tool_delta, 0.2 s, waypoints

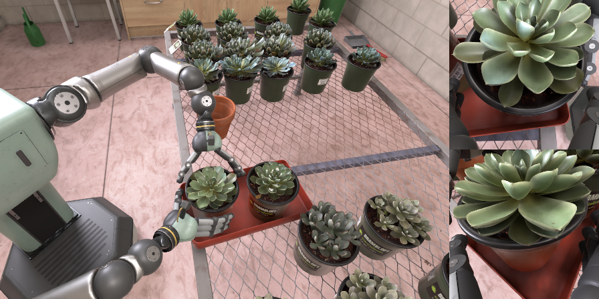R -38 692 399, 51 37 78, 84 0 -55, 126, tips 0 -86 139, 23 88 138, 0 84 140, -23 84 141. L -22 672 483, 11 68 -73, -99 0 -15, 126, tips 0 92 134, 23 -99 131, 0 -90 136, -23 -89 137. Camera 801, 2 74 67, 100 -3 0

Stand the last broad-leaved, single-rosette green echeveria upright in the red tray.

R501499501500500500500t500500500i500497502m500500500r500500500 L499500500500500500500t500499500i500503502m500500500r500500500
